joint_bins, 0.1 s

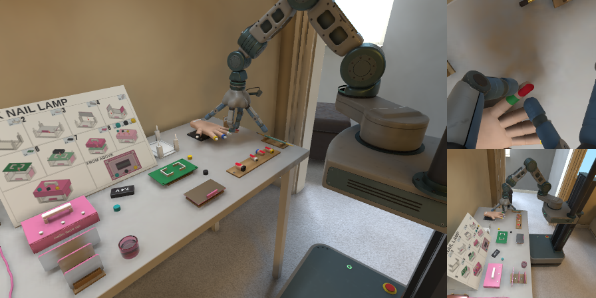R joints 41 -53 36 104 0 36 -94, 589 -16 66, 7 2 -100, -29 96 0, 17, tips 0 -19 157, 125 0 137, 0 17 156, -126 0 136. Torso joints 581. Base. Camera -12 731 468, 59 -66 -46, -75 -66 -3

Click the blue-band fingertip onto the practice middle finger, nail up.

129 125 119 136 129 129 136 34 128 128 128 128 128 128 128 128 128 129 128 129 128 128 128 128
